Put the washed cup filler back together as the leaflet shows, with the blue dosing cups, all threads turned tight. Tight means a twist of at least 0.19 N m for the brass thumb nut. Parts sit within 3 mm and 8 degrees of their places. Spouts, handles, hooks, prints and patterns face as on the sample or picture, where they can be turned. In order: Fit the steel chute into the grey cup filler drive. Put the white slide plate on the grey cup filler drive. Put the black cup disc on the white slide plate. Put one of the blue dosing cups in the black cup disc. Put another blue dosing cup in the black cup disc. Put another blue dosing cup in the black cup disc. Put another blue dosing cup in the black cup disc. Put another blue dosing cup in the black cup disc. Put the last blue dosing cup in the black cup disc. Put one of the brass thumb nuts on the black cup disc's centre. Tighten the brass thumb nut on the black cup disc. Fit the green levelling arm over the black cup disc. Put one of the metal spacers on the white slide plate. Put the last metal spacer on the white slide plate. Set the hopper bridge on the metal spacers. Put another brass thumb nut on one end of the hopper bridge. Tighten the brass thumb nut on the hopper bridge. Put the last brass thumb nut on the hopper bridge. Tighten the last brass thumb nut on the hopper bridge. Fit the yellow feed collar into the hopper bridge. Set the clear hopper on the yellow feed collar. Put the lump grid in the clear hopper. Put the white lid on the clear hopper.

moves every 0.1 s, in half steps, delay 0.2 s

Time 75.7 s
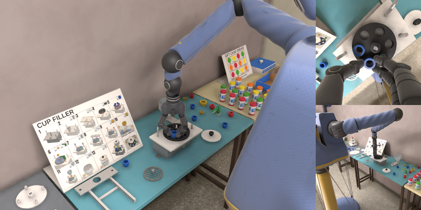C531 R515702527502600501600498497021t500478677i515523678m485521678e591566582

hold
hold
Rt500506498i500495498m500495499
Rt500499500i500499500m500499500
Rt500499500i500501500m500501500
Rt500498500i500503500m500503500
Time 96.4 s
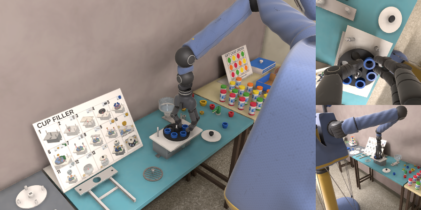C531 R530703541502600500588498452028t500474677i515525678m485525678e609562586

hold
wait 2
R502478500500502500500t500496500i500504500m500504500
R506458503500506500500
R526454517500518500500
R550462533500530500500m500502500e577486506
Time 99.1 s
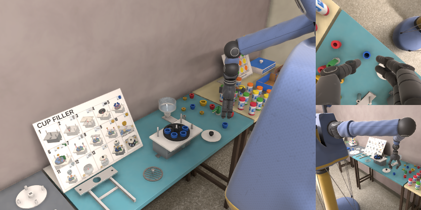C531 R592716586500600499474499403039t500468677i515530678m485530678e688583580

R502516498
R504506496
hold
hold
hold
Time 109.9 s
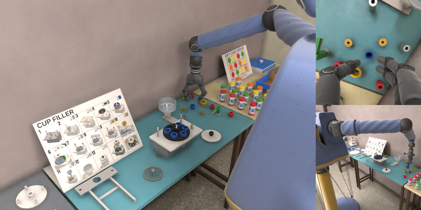C531 R553722642500600500410500544042t500467677i515531679m485532678e637586591

hold
R500498496
hold
R500496496
hold
R500496496
R500498496i500499500
R502512496t500504499i500496499m500497499
R502528498t500502500i500498500m500498500
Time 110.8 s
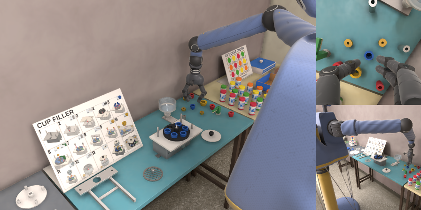C531 R553722641500600500410500544042t500467677i515531679m485532678e637586591

R502534498t500505499i500496499m500496499
R500528498t500500501i500501500m500499500
R502522498i500501500
R502516496
R500506498
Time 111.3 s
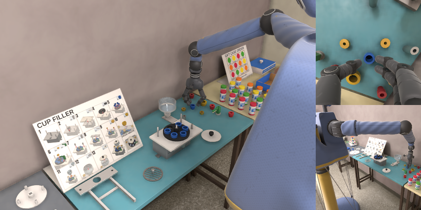C531 R553730641500600500410500544037t500470677i515529678m485529677e635591591

hold
hold
Rt500505500i500496500m500497501
Rt500506500i500495500m500496501
Rt500506499i500495500m500496500
Rt500506500i500495500m500494500
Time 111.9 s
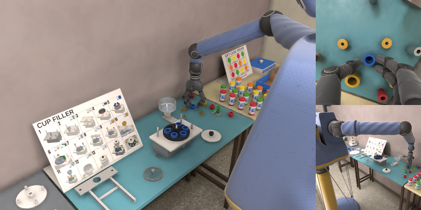C531 R553732641500600500410500544034t500471677i515528678m485528678e635592591

Rt500506500i500495500m500494500
Rt500499500i500499500m500495500
Rt500499500m500494500
Rt500499499i500500499m500494499
Rm500495500
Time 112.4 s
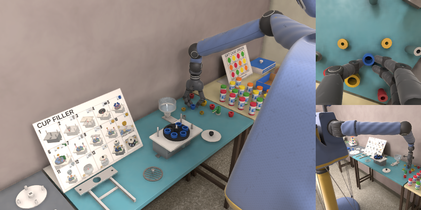C531 R553732641500600500410500544024t500476677i515524679m485520678e635592591

Rm500495500
Rm500495500
Rm500495500
Rm500495500
Rm500495500
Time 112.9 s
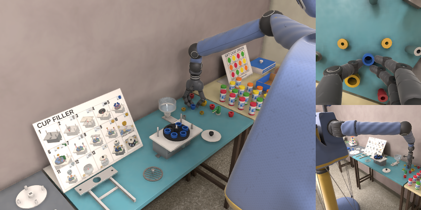C531 R553732641500600500410500544021t500475677i515525678m485513678e635592591

Rt500504499i500497499m500498499
Rt500509497i500493498m500496497
Rt500508498i500494499
Ri500493498
Ri500492498m500498500
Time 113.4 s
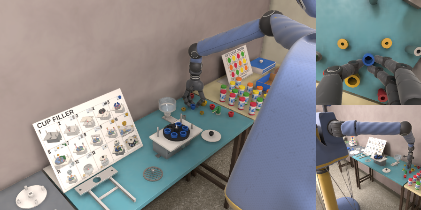C531 R553732641500600500410500544015t500478676i515524678m485506676e635592591

Ri500491497
Rt500506498i500490497m500498500
hold
Rt500507497i500490497m500498499
hold
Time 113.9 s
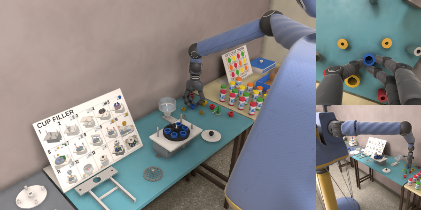C531 R553732641500600500410500544013t500479676i515525678m485504676e635592591

R502496498i500489497
Rt500507498
Rt500508498i500488497m500499500
hold
Rm500498499
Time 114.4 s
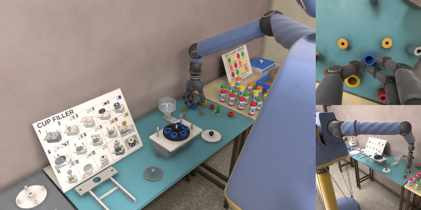C531 R553732642500600500410500544012t500479676i515525678m485502675e635592591

R500484496500498500500t500509497i500486496
R500466496
R499440494500492500500t500510497m500498500e502468502
R497416490500484500500i500485496
R494402485498480500500t500511496i500484495m500498499
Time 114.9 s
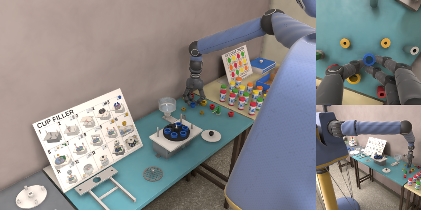C531 R553725641500600500409500541010t500480676i515525678m485500674e637587591

R489398475498478500500t500511495i500483494m500498499
R484400463498478500500t500513495i500481494m500497499e506448495
R479408450498478500500t500513495m500497499
R469416437498476500500t500513495i500480493
R464430423496476498500m500498499
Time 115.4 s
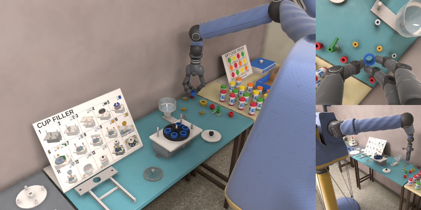C531 R550699633498600500402498521007t500481676i515525679m485497673e643573590

R461450414496478498500e480474498
R456466406496478500500e482482500
R456480404498478500500e476490501
R455490400498476500500e470498501
R455494402496476500500e470500501
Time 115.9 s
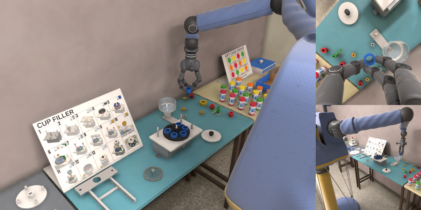C531 R539687610499600498400499499007t500481676i515525679m485496673e640565589

R455496402496478500500e460498500
R455498400498478500500e460498500
R455498400498478502500e456498499
R455500402496478502500
R455502402496476500500
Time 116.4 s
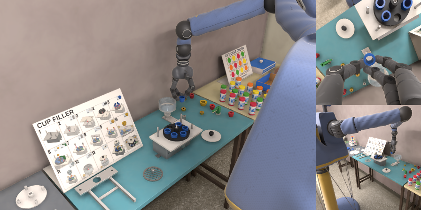C531 R527687584499600496403498478007t500481676i515525679m485496673e630563589

R455506402498476500500
R455512402498478502500e437510495
R460524410496478502500e441510494
R465536417496478500500
R473542438498482500500
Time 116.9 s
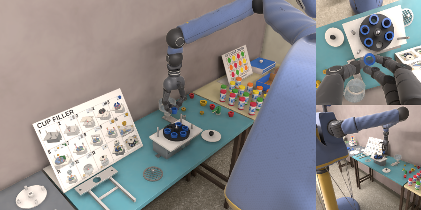C531 R515691558499600494410497457007t500481676i515525679m485496673e613564587

R486538467500488502500
R495526487498494502500i500479492
R500510496498498502500
R502500498
hold
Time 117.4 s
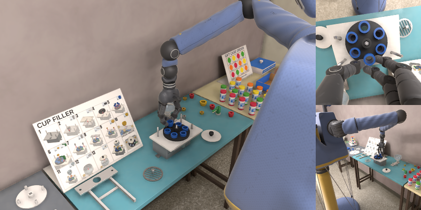C531 R511700550499600493415496448007t500481676i515525678m485496673e605570587

hold
R498498498
R496502500500500498500
R498506500
R498508498
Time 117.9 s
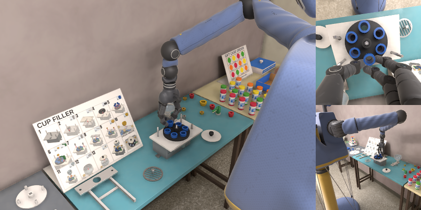C531 R511700550499600493415496448007t500481676i515525678m485496673e605570587

R500508498
R500508498500500500500
R500506498
hold
hold
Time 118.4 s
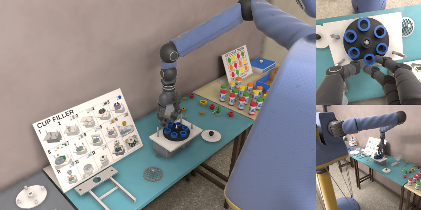C531 R510703550500600492415496448007t500481676i515525678m485496673e604572587

hold
R502496496t500506498i500489497
Rt500501500i500499500m500499500
Rt500499500i500501500m500502500
R500496498t500498500i500502500m500504501
Rt500496499i500503499m500505500
Rt500492500i500506499m500514502
